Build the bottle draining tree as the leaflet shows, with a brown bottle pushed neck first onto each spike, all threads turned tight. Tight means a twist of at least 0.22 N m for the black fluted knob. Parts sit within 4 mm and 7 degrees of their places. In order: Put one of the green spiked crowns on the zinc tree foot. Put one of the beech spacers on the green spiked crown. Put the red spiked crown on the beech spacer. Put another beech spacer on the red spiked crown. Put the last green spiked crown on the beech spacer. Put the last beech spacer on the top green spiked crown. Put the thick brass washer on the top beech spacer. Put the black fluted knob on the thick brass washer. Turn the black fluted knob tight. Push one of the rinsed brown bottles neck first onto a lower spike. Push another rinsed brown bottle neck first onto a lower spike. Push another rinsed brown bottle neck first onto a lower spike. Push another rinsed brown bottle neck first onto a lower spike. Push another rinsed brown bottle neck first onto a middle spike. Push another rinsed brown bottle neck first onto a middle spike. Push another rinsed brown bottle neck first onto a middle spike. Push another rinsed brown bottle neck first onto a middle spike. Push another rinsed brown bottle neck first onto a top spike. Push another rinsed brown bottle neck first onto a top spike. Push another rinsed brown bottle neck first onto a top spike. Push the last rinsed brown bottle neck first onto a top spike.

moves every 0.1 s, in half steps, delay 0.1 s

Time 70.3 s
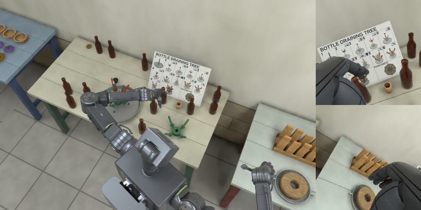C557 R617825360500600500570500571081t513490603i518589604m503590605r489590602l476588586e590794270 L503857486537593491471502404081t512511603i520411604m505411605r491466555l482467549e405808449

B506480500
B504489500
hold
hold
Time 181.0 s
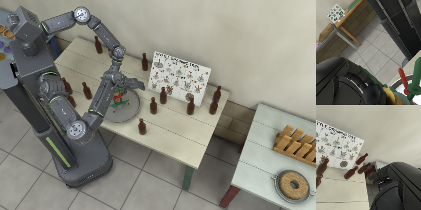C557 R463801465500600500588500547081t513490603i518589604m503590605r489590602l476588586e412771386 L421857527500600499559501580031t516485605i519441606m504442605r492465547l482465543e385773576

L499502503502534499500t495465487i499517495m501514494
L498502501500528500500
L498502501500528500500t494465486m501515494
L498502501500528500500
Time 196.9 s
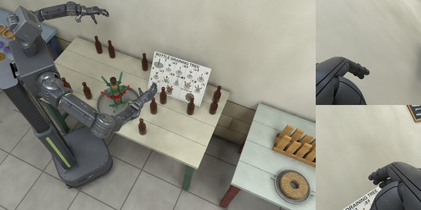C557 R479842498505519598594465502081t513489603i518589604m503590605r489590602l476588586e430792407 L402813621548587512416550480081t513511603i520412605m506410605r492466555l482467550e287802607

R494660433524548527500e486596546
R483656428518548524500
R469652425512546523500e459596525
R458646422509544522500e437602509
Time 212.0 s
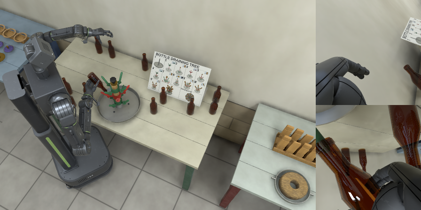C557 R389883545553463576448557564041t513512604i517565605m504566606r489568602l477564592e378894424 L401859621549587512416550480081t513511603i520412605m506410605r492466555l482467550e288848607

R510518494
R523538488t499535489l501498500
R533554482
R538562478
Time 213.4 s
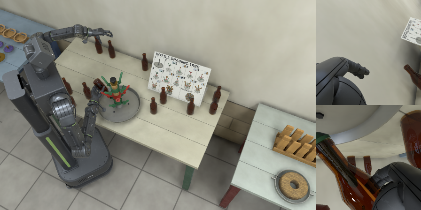C557 R397896541553463576448557564042t512512604i517566605m504566606r489568602l477565592e378893420 L401859621549587512416550480081t513511603i520412605m506410605r492466555l482467550e287848607

R500504496t500499500i500501500r500501500
R499504494t500499500i500502500m500502500r500502500l501502500
R496504493t500499500i500502500m500502500r500503500l501502500
R488510481t501495500i500505500m500506500r500506500l500508500
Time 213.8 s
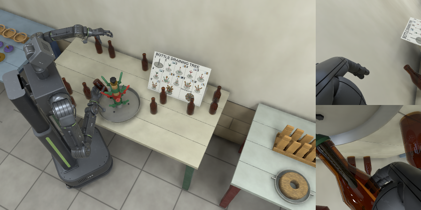C557 R396896541553463576448557564047t512509604i517568605m504569606r489570602l477567592e378892419 L401859621549587512416550480081t513511603i520412605m506410605r492466555l482467550e288848607

R478516469t501490500i500511500m500510500r500510500l500512499
R467524447499500498500t501487500i501515500m500514500r500514500l500514497
R462526432500500496500t500485499i501515499m500516499r501513500l500513495
R469518420498498485500t500488499i501508500l500510495
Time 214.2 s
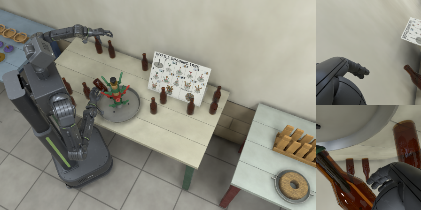C557 R393898535553463577448557563070t513498604i517582605m503581606r489582602l477580590e374891415 L401859621549587512416550480081t513511603i520412605m506410605r492466555l482467550e288848607

R486506414497494473500i500505499r500506500
R511486401493490455500m500502500r500503500
R530472387491486440500
R546464377487482423500e546398396
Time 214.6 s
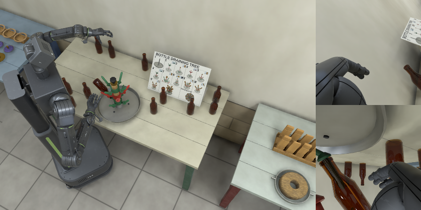C557 R391899520543458580456567559081t513489603i518589604m503590605r489590602l477588586e369884403 L401859621549587512416550480081t513511603i520412605m506410605r492466555l482467550e288848607

R555466376485478415500
R563478382483476409500
R570494393479474407500
R577514405475472407500
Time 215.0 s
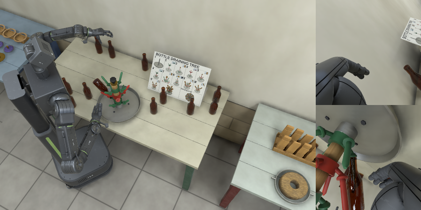C557 R399893500510453588486587548081t513489603i518589604m503590605r490590602l477588585e377867386 L401859620549587512416550480081t513511603i520412605m506410605r492466555l482467550e287848607

R588532414472470409500
R601550427470468410500
R612562442468468411500
R624566457465466414500
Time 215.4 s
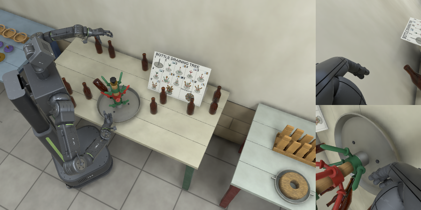C557 R412899487474472592526590534081t513489603i518589604m503590605r490590602l477588585e385855381 L401859620549587512416550480081t513511603i520412605m506410605r492466555l482467550e287848607

R636566472463468415500
R645560487463470415500
R653548499464472416500
R655530514465474418500
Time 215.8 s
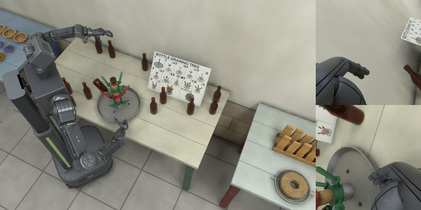C557 R433911482452509587561575526081t513489603i518589604m503590605r490590602l477588585e396856385 L401859620548587512416550480081t513511603i520412605m506410605r492466555l482467550e287848607

R657508524465478418500
R653484534467482421500
R649462541470486422500
R641444551473490427500
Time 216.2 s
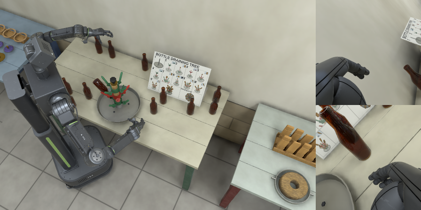C557 R459913486453547575585546525081t513489603i518589604m503590605r490590602l477588585e407860395 L402859620548587512416550480081t513511603i520412605m506410605r492466555l482467550e288848607

R630432560477494429500
R614430561481498436500
R597434557485500446500
R571448545489500460500
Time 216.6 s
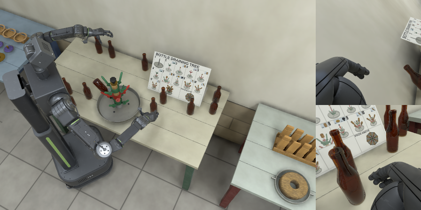C557 R481904494473570565596514525081t513489603i518589604m503590605r490590602l477588585e417861405 L402859621548587512416550480081t513511603i520412605m506410605r492466555l482467550e288848607

R548464531492500472500
R524480520
hold
hold
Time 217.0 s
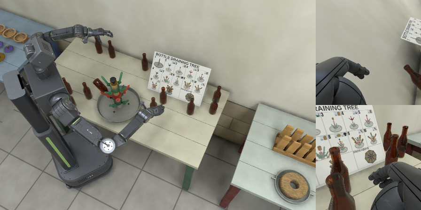C557 R489898499484577562597501525081t513489603i518589604m503590605r490590602l477588585e422862412 L402859621548587512416550480081t513511603i520412605m506410605r492466555l482467550e288848607

hold
hold
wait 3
R495522515t500510501i500493501m500495500r500496500l500497502
R490544532i500492501m500490500r500490500l500492504
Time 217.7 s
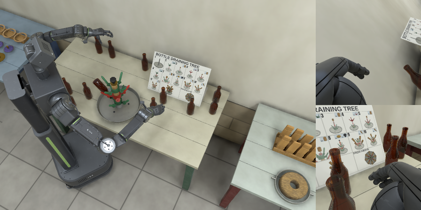C557 R489898500484577562597500525081t513489603i518589604m503589605r490590602l477588585e422862412 L402859621548587512416550480081t513511603i520412605m506410605r492466555l482467550e287848607

R486564549t500509501i500493501m500495500r500490500
R485568554i500496500m500495500r500496500l500497501
R484564550t500505501m500499500r500498500l500498501
R488552541t500509501i500496500m500498500
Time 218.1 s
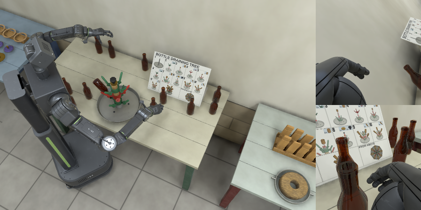C557 R487908508484577562597500525069t513499604i517580605m503582605r490581602l477581589e422867418 L402859621548587512416550480081t513511603i520412605m506410605r492466555l482467550e287848607

R489538528t499500500i500499500m500498500l500497502
R495524518t500497500l500499500
Ri500501500
hold
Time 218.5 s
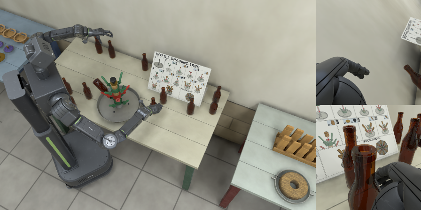C557 R486914512484577562597500525065t512501605i517578605m503580605r490580602l477578590e421870423 L402859621548587512416550480081t513511603i520412605m506410605r492466555l482467550e287848607

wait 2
R497502499t500504500i500495500m500494500r500495500l500495501
R498504501t500510500i500489500m500489500r500489500l500489501
Rt500510500i500488500m500488500r500488500l499488500
Rt500510500i500489500m500488500r500488500
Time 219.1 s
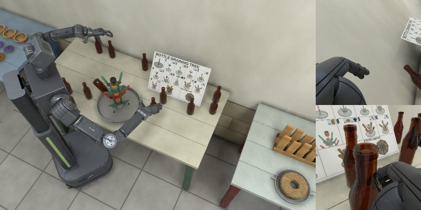C557 R486914513484577562597500525059t513503605i517574605m504574605r490575602l478572593e421871424 L402859621548587512416550480081t513511603i520412605m506410605r492466555l482467550e287848607

Rt500509500i500490500m500494500r500489500l499498499
Rt500498500i501500500m500499500r500495500
Rt501512499i500495499m500498499
Rt502527494i500489497m500494498r500497499
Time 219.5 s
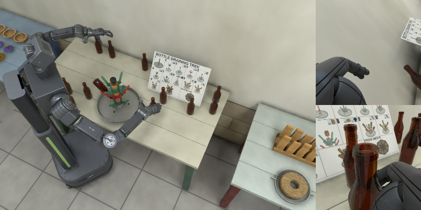C557 R486914513484577562597500525046t513507605i518565606m503567606r490564603l476564592e421871424 L402859621548587512416550480081t513511603i520412605m506410605r492466555l482467550e287848607

Rt503538490i499483496m500491498r500496499
Rt502535490m500490498r500495499
Rt501536489i499479495m500486497l500496500
hold
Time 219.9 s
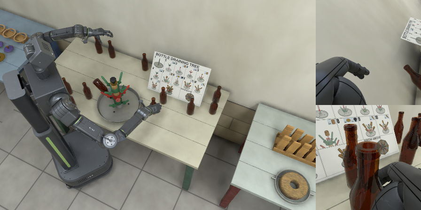C557 R486914513484577562597500525043t514511605i517565605m503568605r489565602l476564592e421871424 L402859621548587512416550480081t513511603i520412605m506410605r492466555l482467550e287848607

Rm501486497
Li499499499r500501504l500500501
Lm499500500r499499521l501503511
Li498498499m498500500r497477543l499492532
Lr498451542l495465540
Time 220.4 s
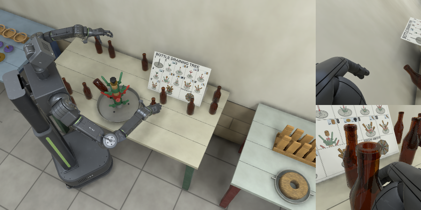C557 R486914513484577562597500525043t514511605i517565605m503567605r489564602l476560592e421871424 L402859621548587512416550480081t513511603i519414605m505410605r492468561l482468552e287848607

Lr499450526l493447526
Li500497499r500462506
Lr500485499l498474494
Lr500492499l500489495
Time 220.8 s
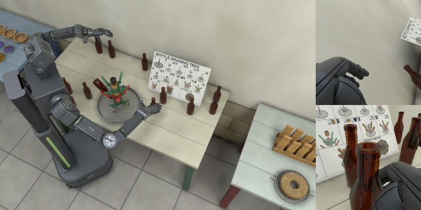C557 R486914513484577562597500525043t514511605i517565605m503567605r489564602l476560592e421871424 L402859621548587512416550480081t513511603i518414605m504410605r490418604l476423591e287848607

R499488498t498528493i500483497m501489498r501495499 L503500489504504495500r500497499
R499468498t498526494i500485497r501496499 L509498473508512486500
R496438500507502503500 L519494448516524473500
R491410501514504510500i499486497m500490498 L527490422525536461500
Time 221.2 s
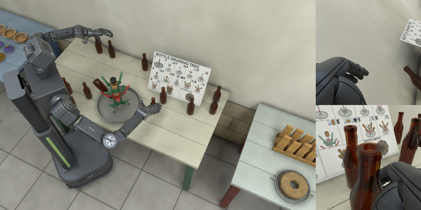C557 R486913513484577562597500525043t512510604i518564605m504567605r489565602l476560592e421870424 L402858619551585512417552483081t513510603i518412605m504410605r490410602l476412586e287849606

R483394503527508524500t502529494i499485497m500489498 L534484401535544450500
R474384507542514540500t503532492i499483496m500488497 L539476388540550444500
R463384509556518555500t503535490i499482496m500487497e489496471 L539466381544554442500
R455382511562520565500t504537489i499481495r501495499 L535458379547556443500
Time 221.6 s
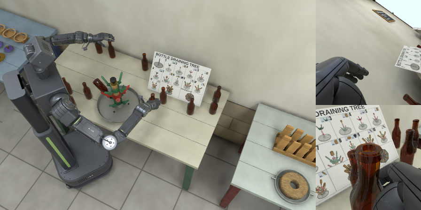C557 R484896514479567572598508521043t511510604i518564605m503567605r490565602l476560592e422867419 L409855605572568512431572511081t513510603i518412605m504410605r490410602l476412586e287854604

R449384513566518572500 L528448379549558443500
R447384514565514577500m501487497 L522440380550558445500
R443388514564512580500 L517434381553558445500
R440392514561508582500 L516430379554556447500
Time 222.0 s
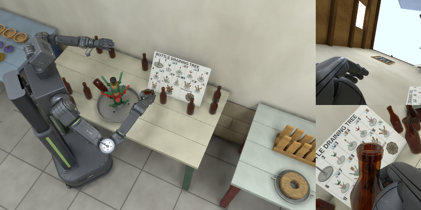C557 R476876517470527592591538518043t512510604i517564605m503567605r490565602l476560592e419868415 L415846585592539500466580549081t513510603i518412605m504410605r490410602l476412586e294847610

R437396513558504584500 L519432375556556451500
R436400512554500586500 L524436372559556451500
R435404510551496589500 L530444370559556451500
R436408507547494591500 L535452367559556451500
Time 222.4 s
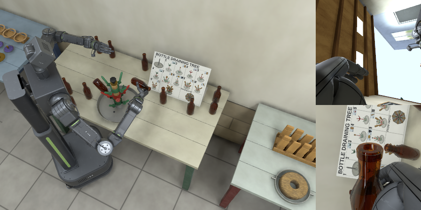C557 R466857519472482594567567532043t512510604i517564605m503567605r490565602l476560592e417870414 L419834564597514479507564577081t513510603i518412605m504410605r490410602l476412586e308844614

R436412503543488591500 L535462372557552455500
R435416498540484593500 L534472384551546461500
R437424497533480590500 L528480405542536469500
R440436495527478585500 L520486431530526476500
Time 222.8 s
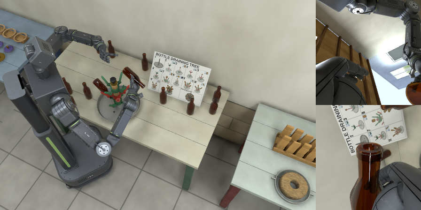C557 R457841520487448584526581553043t512510604i517564605m503567605r490565602l476560592e415871413 L425826543589500453544531584081t513510603i518412605m504410605r490410602l476412586e330841614

R450450496521480572500 L513492457519516486500
R462464496515484554500 L505496478
R475476497510490534500
hold
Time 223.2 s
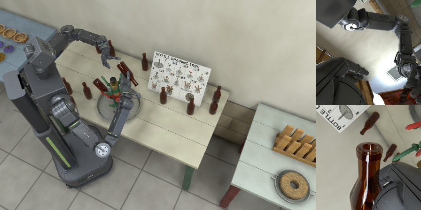C557 R449831519504435576485575565043t512510604i517564605m503567605r490565602l476560592e414871412 L428824533582498443557514581081t513510603i518412605m504410605r490410602l476412586e341837612

hold
R496500500501498502500
hold
hold
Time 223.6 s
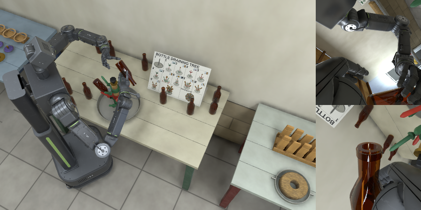C557 R447830519507434575478572566043t513510604i517564605m503567605r490565602l476560592e413872412 L428824533582498443557514581081t513510603i518412605m504410605r490410602l476412586e341837612

L521500485501502502500t500498501i500503501m500503500r500503500l500502501
L545500467t500492501i500505500m500509500r500508500l501506503
L561500455501502502500t500490501i500505500m500506500r500506500l501507504
L565500452501502502500t500495501i500502500m500506500r500505500
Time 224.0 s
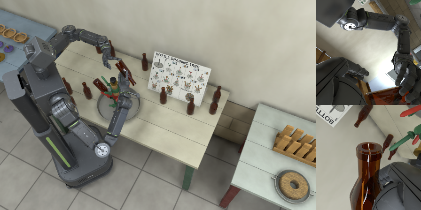C557 R447830519507434575478572566043t513510604i517564605m503567605r490565602l476560592e413872412 L430824531581498442558514581081t513509604i518415606m504413605r490413602l476414587e345837610

L550500459i500499499m500504500r500504500l500500501
L532500473i500497498l500501501
R497500499 L517500485i500497498
Lt500499499i500497498
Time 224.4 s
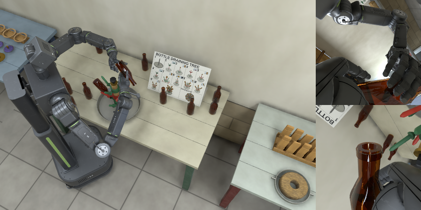C557 R447830519507434575478572566043t513510604i517564605m503567605r490565602l476560592e413872412 L440824524581499441558514580070t513503605i518421607m504420605r490420602l477418589e355837605

Li500492498
Lt500492501i500497499m500503500
Lt500499500i500495499m500500501
Li500501499
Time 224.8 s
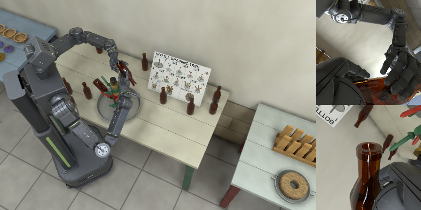C557 R447830519507434575478572566043t513510604i517564605m503567605r490565602l476560592e413872412 L441824524581499441558514580069t513501605i517416606m504421605r490420602l477420590e356836605

Lt500496499i500506499m500505500r500506500l500505502
L499500498t500491499i500510499m500511499r500512500l500508502
Lt500490500i500511500m500511500r500512500l500509502
Lt500489500i500512500m500512500r500512500l500511501
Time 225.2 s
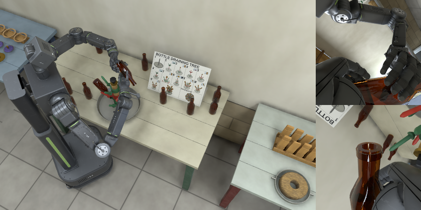C557 R447830519507434575478572566043t513510604i517564605m503567605r490565602l476560592e413872412 L441824524581499441558514580059t513496605i517423605m504426605r490426602l477424591e357836605

L499502498t500489500i500513500m500511500r500510500l500512500
Lt500501500i500508500m500499500r500505500
Lt500486499i500504500m500502499r500501500l500500499
Lt501471494i500510499m500505498r500499500l500496500
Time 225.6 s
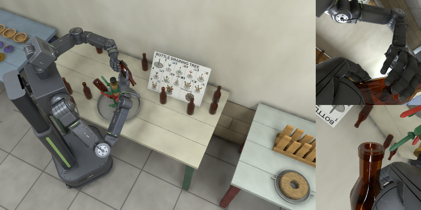C557 R448830519507434575478572566043t513511604i517564605m503567605r490565602l476560592e413872412 L441824523581499441558514580047t513492605i517432606m503433606r489436602l477438592e357836605

Lt503461489i500515497m500510497r500501500
Lt503464489i500517497m500511497r500505499l500499500
Lt504464489i499521496m500515497l500502500
Lt504465489
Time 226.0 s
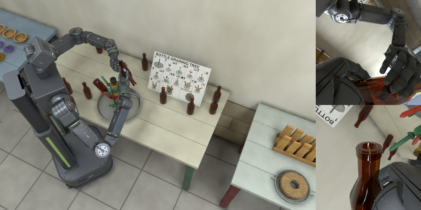C557 R447830519507434575478572566043t513511604i517564605m503567605r490565602l476560592e413872412 L441824523581499441558514580045t512488604i518430605m503432605r489435603l477433592e357836605

Ll500502500
Lr501505499l500502500
R497500499t500519497i500490499m501493499r500498500
Rt500499500i500499500m500499500r500499500
R496502498i500501500m500501500r500501500l500501500
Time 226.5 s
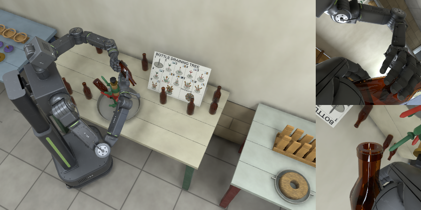C557 R447830519507434575478572565044t513510604i517565605m504568606r490565602l476560592e413872412 L441824523581500441558514580044t512489605i517431605m503433606r489436602l477436592e357836605

R498502497t500499500i500502500m500502500r500502500l500502500
R498504497t500499500i500502500m500502500r500503500l500503500 Lm501513496l500502500
R498504497t500498500i500502500m500503500r500503500l500504500
R496510490t500493500i500508500m500508500r500508500l500512500
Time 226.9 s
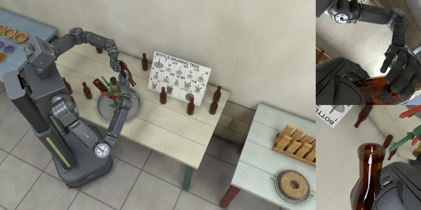C557 R447830519507434575478572566049t513508604i517567605m503570606r490567602l476563592e413872412 L441824523581500441558514580044t515489605i517431605m503433606r489437602l477437592e357836605

R496520479t499490500i500513500m500512500r500513500l501516499 Lt500464488m501513497r501504499
R494534461t499486500i500517500m500516500r500514500l500517496
R493550443501500502500m500510500r500511500l501511496e439526470
R495550435503502508500t500495499m500504499r500507500
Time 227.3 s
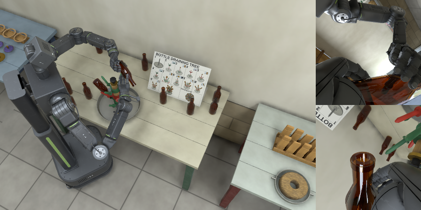C557 R447834515507434575478572566076t512495605i517583606m503584606r490581602l477580590e410873410 L441824523581500441558514580044t515488605i517431605m503433606r490437602l477438592e357836605

R500538439506504517500t500499500l500503499 Lt498464488
R507518451512506530500l500502499 L503504508500500504500
R515496460518510548500 L511512526501500513500
R521480466521512560500 L522524550502498525500
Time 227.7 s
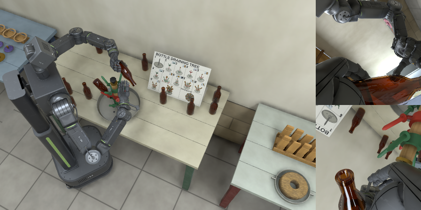C557 R448839505516433572471567569081t512492604i517586605m503586605r490586602l477585588e400877405 L442824524581501441558515580044t514489605i517431605m503433606r490437602l477438592e357836605

R525472468524514568500 L531540575504498537500
R524472473522512562500 L533556595503496546500
R518478479518510548500 L530574609503496550500
R510486486512506530500 L523588616501494551500
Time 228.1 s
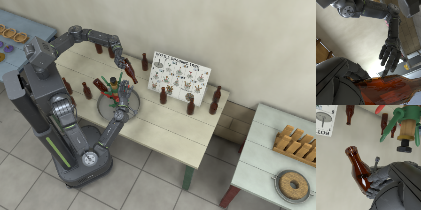C557 R453835500545435562457544578081t512493604i517586605m503586605r490586602l477584588e396876402 L447832536579518442553525581044t513489604i517431605m503433606r490436602l477438592e357833605

L514596616501492551500
L503602614499492555500
L492606609499490562500
L483604598498490568500
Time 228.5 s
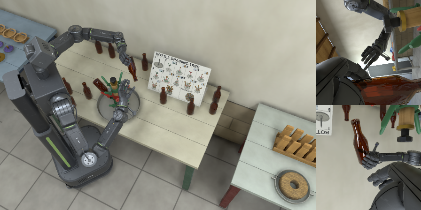C557 R455833498552438558454537581081t512493604i517586605m503586605r490586602l477584588e396875400 L449848555572541445540539583044t513489604i517431605m503433606r490436602l477438592e356833606

L475596581498490572500
L470584557498492568500
L468572532498494558500
L471560511499496543500e502498499
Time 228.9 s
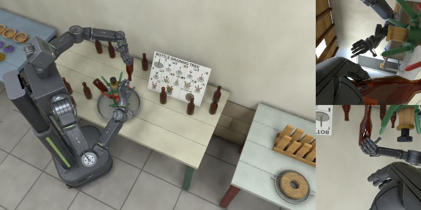C557 R454833498552438558454537581081t512493604i517586605m503586605r490586602l477584588e396875400 L445865568554565447518553583044t512489604i517431605m503433606r490436602l477438592e356834606

L478550495500496526500
L485534491
L490520492
hold
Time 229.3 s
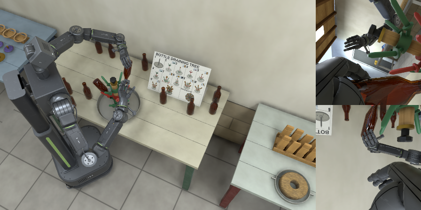C557 R454833498552438558454537581081t512493604i517586605m503586605r490586602l477584588e396875400 L441872568545572448508555583044t512489604i517431605m503433606r490436602l477438592e356834606

hold
hold
L499500498
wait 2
R497500499
L499498498
hold
R496500498
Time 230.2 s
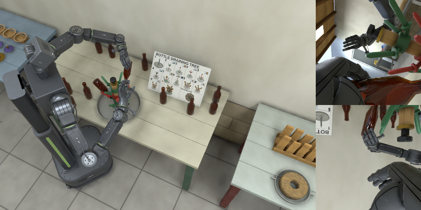C557 R454833498552438558454537581081t512493604i517586605m503586605r490586602l477584588e396875400 L441873568545573448508555583044t512489604i517431605m503433606r490436602l477438592e356834606

hold
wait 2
L497500499498502501500t502464489
L498502504497504507500
L499504506495506510500
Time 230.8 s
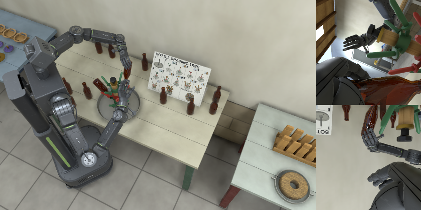C557 R454833498552438558454537581081t512493604i517586605m503586605r490586602l477584588e396875400 L441873568545573448508555583044t512489604i517431605m503433606r490436602l477438592e356834606

L498506504495504510500
L496510498
L494512494
L493512493
